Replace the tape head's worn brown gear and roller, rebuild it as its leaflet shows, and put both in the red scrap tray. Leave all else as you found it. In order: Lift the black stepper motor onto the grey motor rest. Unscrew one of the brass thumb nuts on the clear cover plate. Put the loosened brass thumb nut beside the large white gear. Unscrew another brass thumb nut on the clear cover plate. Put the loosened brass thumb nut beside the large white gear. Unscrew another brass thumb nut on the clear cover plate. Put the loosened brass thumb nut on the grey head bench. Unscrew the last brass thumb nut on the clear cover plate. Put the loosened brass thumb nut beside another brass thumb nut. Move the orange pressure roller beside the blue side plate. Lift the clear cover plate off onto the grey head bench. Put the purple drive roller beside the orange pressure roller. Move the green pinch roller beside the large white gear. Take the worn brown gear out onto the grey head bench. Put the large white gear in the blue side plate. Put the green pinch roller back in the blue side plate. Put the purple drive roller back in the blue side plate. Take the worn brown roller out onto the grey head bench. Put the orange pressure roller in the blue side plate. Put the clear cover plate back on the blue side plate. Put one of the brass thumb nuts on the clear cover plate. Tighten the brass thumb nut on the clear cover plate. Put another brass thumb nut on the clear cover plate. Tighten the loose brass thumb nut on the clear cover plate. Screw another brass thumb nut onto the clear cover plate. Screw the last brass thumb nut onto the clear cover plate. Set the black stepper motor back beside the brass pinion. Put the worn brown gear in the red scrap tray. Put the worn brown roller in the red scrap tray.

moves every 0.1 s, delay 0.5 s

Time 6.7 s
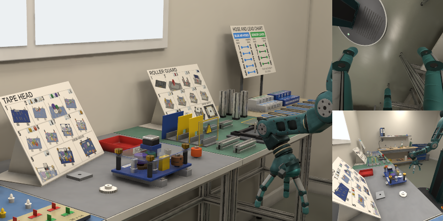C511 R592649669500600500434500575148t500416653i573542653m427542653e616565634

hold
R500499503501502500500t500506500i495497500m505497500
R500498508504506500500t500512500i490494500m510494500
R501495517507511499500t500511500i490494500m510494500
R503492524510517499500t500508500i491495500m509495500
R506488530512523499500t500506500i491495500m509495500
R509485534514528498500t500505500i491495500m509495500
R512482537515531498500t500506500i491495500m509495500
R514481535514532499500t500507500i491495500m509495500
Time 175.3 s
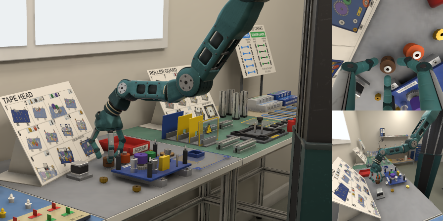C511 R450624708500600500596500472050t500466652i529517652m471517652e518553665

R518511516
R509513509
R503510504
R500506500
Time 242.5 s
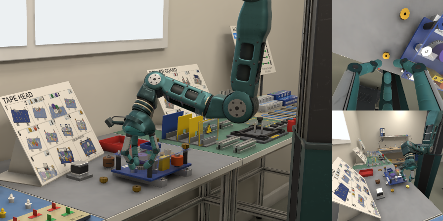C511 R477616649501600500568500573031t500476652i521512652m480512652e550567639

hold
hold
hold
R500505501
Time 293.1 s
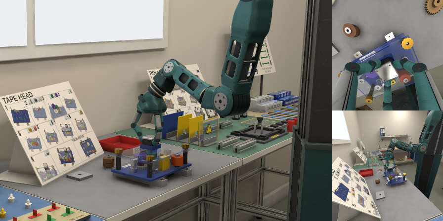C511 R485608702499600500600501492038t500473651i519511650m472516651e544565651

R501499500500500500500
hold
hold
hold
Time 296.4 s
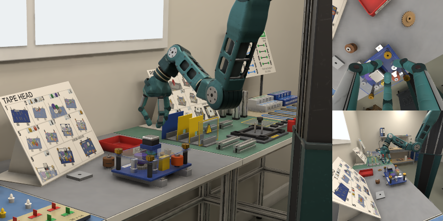C511 R490598719500600500597500475027t500478652i519511652m481511652e540562662

R509524529501509500500
R506523518502505500500
R503519509502502500500
R501513503501501500500
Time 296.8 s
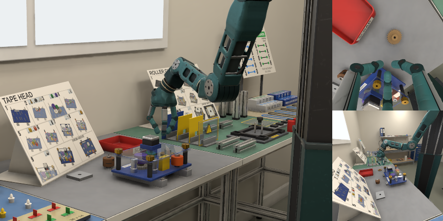C511 R496610740500600499590500456024t500479652i518510652m483510651e539558673

hold
R500502500
hold
hold
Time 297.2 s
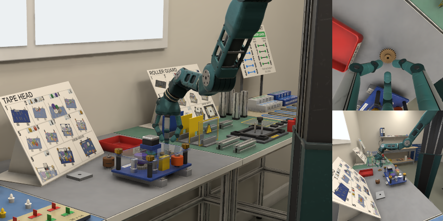C511 R500621753500600499583500445027t500478652i519511652m481511653e538552682

hold
hold
R500508500
R500516500
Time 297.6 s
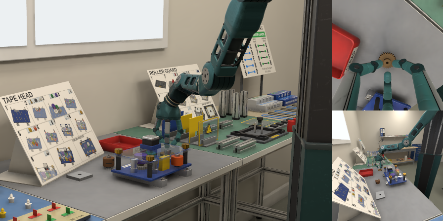C511 R500624753500600500583500444027t500478652i519511652m481511653e538551684

R500516501
R499512501
R500506500
R500502499
hold
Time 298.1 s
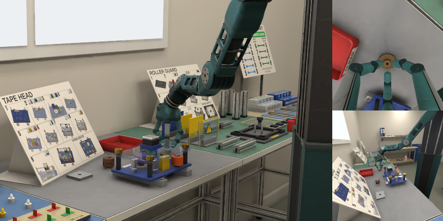C511 R500626753500600500583500444027t500478652i519511652m481511653e538551684

hold
Rt500504500i496498500m504498500
hold
Rt500504500i496498500m504498500
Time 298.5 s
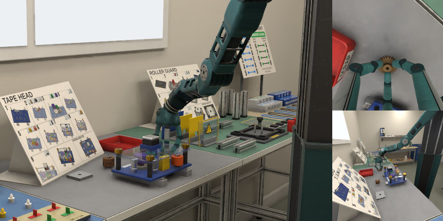C511 R500630754500600500583500444027t500478652i519511652m481511652e537549686

Rt500504500i496498500m499500500
Rt500499500i496498500
Rt500503499i496498498m505497498
Rt500506497i493496496m510494496
Rt500509496i491495495m513493494
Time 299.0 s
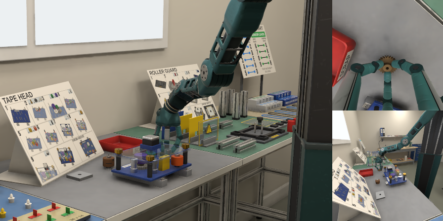C511 R500630754500600500583500444021t500481652i516509652m483510652e537549686

Ri491495495
Rm510494495
Rm510494495
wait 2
R500493499
R498484498
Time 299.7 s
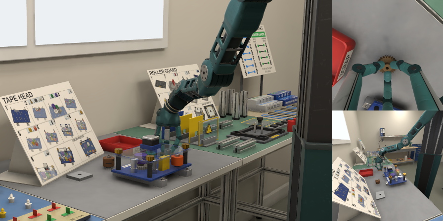C511 R500630754500600500583500444016t500483652i513508652m485509652e537549686

R494474495500499500500
R490471489500497500500
R486476485500493500500
R482485482500490500500
R482493482500490499500
R484498484499491500500
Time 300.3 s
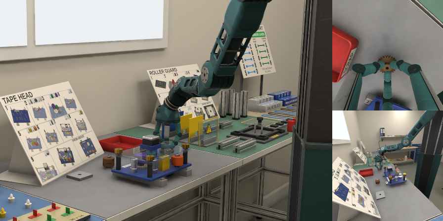C511 R500626753500600500583500444016t500483652i513508652m485509652e537550685

R488500488499494500500
R492500492500496500500
R496500496500498500500
hold
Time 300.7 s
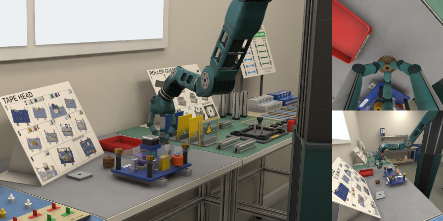C511 R494617747500600501588501453016t500483652i513508652m485509652e537554679

hold
hold
B504500498
Rm510493495 B514500492
